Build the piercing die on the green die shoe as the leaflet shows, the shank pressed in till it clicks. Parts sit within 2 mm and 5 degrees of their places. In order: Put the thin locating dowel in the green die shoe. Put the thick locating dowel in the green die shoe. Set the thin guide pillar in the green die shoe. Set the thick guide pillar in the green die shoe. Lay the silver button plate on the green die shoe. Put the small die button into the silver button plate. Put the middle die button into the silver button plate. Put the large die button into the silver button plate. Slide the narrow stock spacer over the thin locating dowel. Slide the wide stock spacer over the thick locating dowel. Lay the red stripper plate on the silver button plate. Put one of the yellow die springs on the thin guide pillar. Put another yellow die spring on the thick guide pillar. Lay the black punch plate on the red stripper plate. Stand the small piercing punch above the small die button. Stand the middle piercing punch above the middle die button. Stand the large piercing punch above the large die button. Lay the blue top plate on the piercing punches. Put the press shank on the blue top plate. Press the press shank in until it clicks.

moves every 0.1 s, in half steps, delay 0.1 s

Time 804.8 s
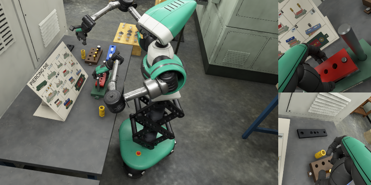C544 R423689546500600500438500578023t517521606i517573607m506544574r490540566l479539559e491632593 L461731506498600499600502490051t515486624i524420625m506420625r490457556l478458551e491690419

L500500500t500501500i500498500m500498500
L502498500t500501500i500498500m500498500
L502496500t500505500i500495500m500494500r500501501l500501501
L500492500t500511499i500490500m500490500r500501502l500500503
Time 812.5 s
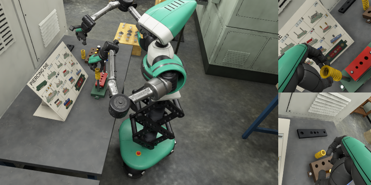C544 R423689546500600500438500578023t517521606i517573607m506544574r490540566l479539559e491632593 L458695485503600501594498465024t515474624i524436625m506435625r490457556l478459551e498673396

L502520498
L502528498
L500536500
L500542500
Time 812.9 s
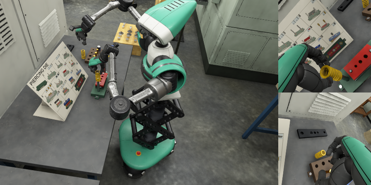C544 R423689546500600500438500578023t517521606i517573607m506544574r490540566l479539559e491632593 L459700485503600500594497465024t515474624i524436625m507435626r490457556l478459551e499675396

L502546500
L502548500
L500548500
L500550500
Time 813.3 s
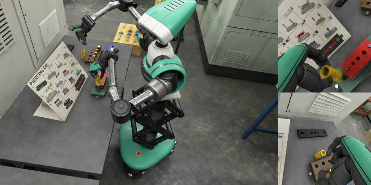C544 R423689546500600500438500578023t517521606i517573607m506544574r490540566l479539559e491632593 L459710485503600500594497465024t515474624i524436625m507435626r490457556l478459551e501680395

L500546500e506514497
L502536500
L500522500
L500514500
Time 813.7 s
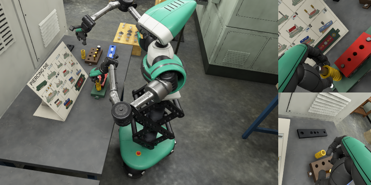C544 R423689546500600500438500578023t517521606i517573607m506544574r490540566l479539559e491632593 L459720485503600500594497465024t515474624i524436625m507435626r490457556l478459551e502684394

L502510500
L502506500t502478493m499512495
hold
hold
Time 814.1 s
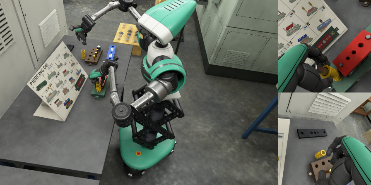C544 R423689546500600500438500578023t517521606i517573607m506544574r490540566l479539559e491632593 L459722485503600500594498465024t515474624i524436625m507435626r490457556l478459551e503685394

hold
L500498500498500502500
L502500500496500503500
L502504502
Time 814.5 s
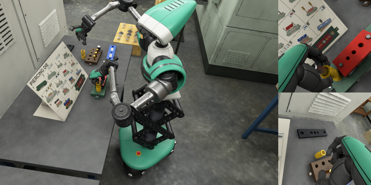C544 R423689546500600500438500578023t517521606i517573607m506544574r490540566l479539559e491632593 L458723485502600500594498465024t515474624i524436625m506435625r490457556l478459551e503685394

L500506500
L500506500
hold
hold
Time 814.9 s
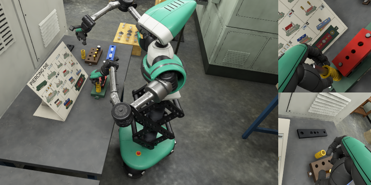C544 R423689546500600500438500578023t517521606i517573607m506544574r490540566l479539559e491632593 L459724485501600498594498465024t515474624i524436625m506435625r490457556l478459551e502685394

hold
Rt500500501i500501502m500500501
Rt501495509i500507511m499501512
Rt503484516i501520517m499511532 Lt503478493
Rt500474516i505528514m499539547
Rt499474509i505523506m501559538
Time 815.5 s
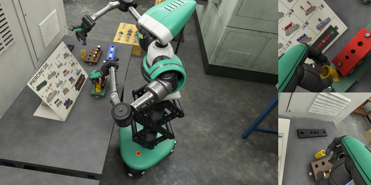C544 R423689546500600500438500578033t518515615i516582619m505544588r490540566l479539559e491632593 L459724485501600498594498465024t515474624i524436625m506435625r490457556l478459551e502685394

Rt497483502i504509501m501547519
Rt498491499i503503499m501530503
hold
hold
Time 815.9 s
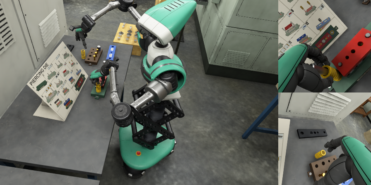C544 R423689546500600500438500578096t516489624i522603625m506601626r490540566l479539559e491632593 L459724485501600498594498465024t516474624i524436625m506435625r490457556l478459551e502685394

R498500514500504500500t499506501i501493501m500492500 Lt501489498i499506499m500506498
R494506530500512500500t499513501i501486501m500489499 L500498500t499500500i500501500m500501500
R488528551500522500500t500515501i500485501m500489500 L500496500t500501500i500499500m500499500
R484552567500528502500t500513500i500489500m500489500 L500496500t500501500i500498500m500498500
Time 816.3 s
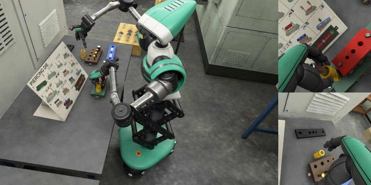C544 R422689549500600500441500581089t515494624i524598626m506599626r490540566l479539559e492633594 L459724485501600499594498465025t516475624i524435626m506435626r490457556l478459551e502685394

R483564576500532502500t500512500i500489500m500488500 Lt500501500i500498500m500498500
R483566576500534500500t500506500i500496500m500488500 L500496498t500502500i500497500m500497500
R483566576500532500500t500506500i500496500m500495500e492544515 L496488485500496500500t500508500i500491500m500491500r500501504l500501502
R483564574500532500500t500502500i500499500m501500500e494544515 L492482469500492500500t499512500i500486500m500486500l500502505
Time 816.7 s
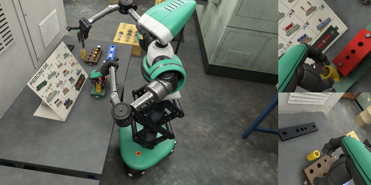C544 R419702564500600500461500592060t515509624i524584626m506585625r490540566l479539559e491639597 L459723485501600498594498465030t516477625i524433626m506432626r490457556l478459551e502685394

R484562569500530502500t500503500i500498500m500501500r500500499l500500499e493538509 L483480441500486502500t499509500r500502507
R487558559502526502500t500499500i500500499m500499500r501500500l500500501e493540507 L476482416500478500500
R493546539502516500500t500502500i500499500m500497500r500500499l500500499 L471482404502476500500r500500503l501500502
R496532518500508500500t500501500i500499500m500498500r500500501l500500501 L472482402500476500500r500500502
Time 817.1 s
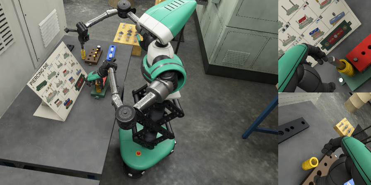C544 R416716579500600500482500598056t515512624i524582625m506584625r490540566l479539559e490648600 L455719473501600499597499475054t515488625i524420626m506419626r490459562l478461556e508682387

R498512504t500503500i500498500r500500499l500500499 L472480402500476500500r500500502l501500502
R502504500t500501500i500499500r500500501l500500501 L471482404500474500500l500500502e547478463
R502500500t500499500 L471484404500474500500r500500502e544476469
Rt500499500 L471482404500476502500r500501501l500500501
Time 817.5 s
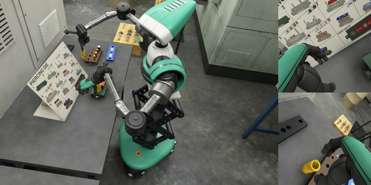C544 R415720582500600500485500599053t515513624i524581625m506582625r490540565l478539559e489650600 L448716452501600500600499493055t515488624i524419626m506418626r490459565l479461558e518679379

L473484410500478502500
L476486418500480500500
L483490440500484500500
L490494463500490500500
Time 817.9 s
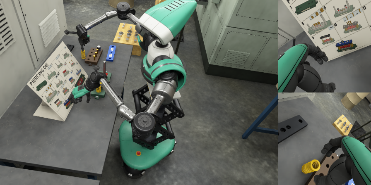C544 R415720582500600500485500599054t515512624i524581625m506582625r490540566l478539560e489650600 L442712433500600500599500510055t515488624i524419626m506418626r490460566l479461559e526675374

L494496483
L499498496498498500500
hold
hold
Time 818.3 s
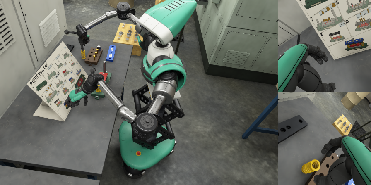C544 R415720582500600500485500599054t515512624i524581625m506582625r490540566l478539560e489650600 L441711427501600500599499515055t515488624i524419626m506418626r490460566l479461559e527675373

R498510498t500503500i500497500m500497500
R496524498t500505500i500495500m500495500
R496534498i500495500m500495500
R498536500t500504500i500495500m500495500e492522499
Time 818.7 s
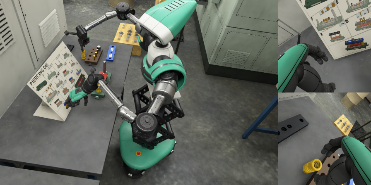C544 R415723582500600500485500599050t515514624i524579625m506579625r490540566l478539560e488651599 L441711428501600500599499515055t515488624i524419626m506418626r490460566l479461559e527675373

R500530500t500504500i500495500m500495500e496524501 Le500496498
R502524500t500504500i500495500m500495500e498520502
Rt500504500i500495500m500495500e498508500 L500496500
R502504500t500504500i500495500m500495500
